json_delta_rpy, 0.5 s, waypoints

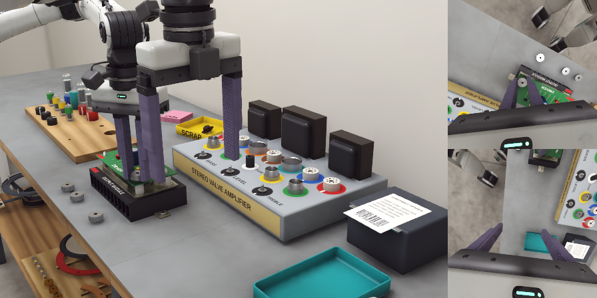R 528 -200 1017, 0 0 -100, 90 43 0, 108. L 440 34 906, 0 0 -100, -86 51 0, 24. Camera 467 -850 1288, 14 92 -36, 99 -16 -3

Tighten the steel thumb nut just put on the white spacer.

{"right": {"position": {"x": 0.0, "y": -0.3, "z": -0.2}, "rotation": {"roll": -0.2, "pitch": 0.5, "yaw": -0.3}}, "left": {"position": {"x": 1.0, "y": 0.2, "z": 0.3}, "rotation": {"roll": 0.0, "pitch": 0.0, "yaw": -68.3}, "grip": 0.00}}
